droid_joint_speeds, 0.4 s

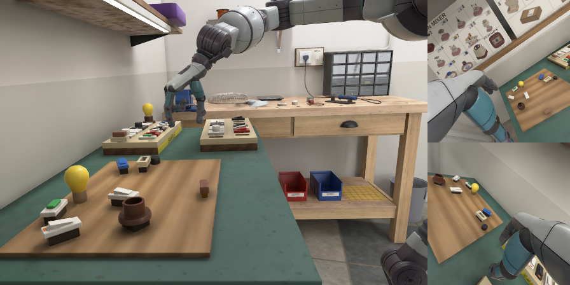R joints 119 49 -110 109 63 -46 48, 738 -136 111, -2 0 -100, 90 43 -2, 42, tips 21 15 153, 21 100 155, 9 55 92. L joints 87 62 -28 123 70 -105 44, 610 329 414, 0 0 -100, -100 0 0, 119, tips 22 14 152, 30 -130 154, 6 -130 154. Torso joints 482. Base. Camera 585 749 261, 8 -97 -24, -100 -7 -4

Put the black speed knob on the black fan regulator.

[-0.20, -0.63, 0.11, -0.44, -0.36, -0.56, 1.10, 0.65, 0.000, 0.000, 0.000, 0.000, 0.000, 0.000, 0.000, 0.000, 0.000, 0.00, -0.01, -0.01, 0.01, -0.01, -0.01, 0.01, 0.00, 0.000, 0.000, 0.000, 0.000, 0.000, 0.000, 0.000, 0.000, 0.000, 0.003, 0.000, 0.000, 0.000]
